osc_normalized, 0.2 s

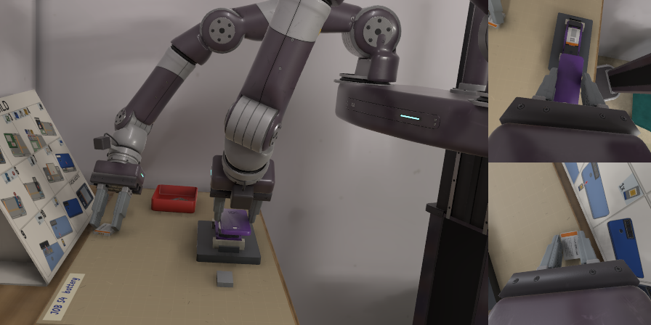R 587 -255 35, 32 50 -81, 84 -54 -1, 33. L 413 -24 122, -20 -61 -76, -94 33 -1, 47. Base. Camera 761 760 391, -41 -89 -21, -91 40 8

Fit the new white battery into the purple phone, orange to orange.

[-0.011, 0.004, 0.124, 0.000, 0.000, 0.000, 0.47, 0.000, 0.000, 0.000, 0.000, 0.000, 0.000, 0.22, 0.000, 0.000, 0.000]
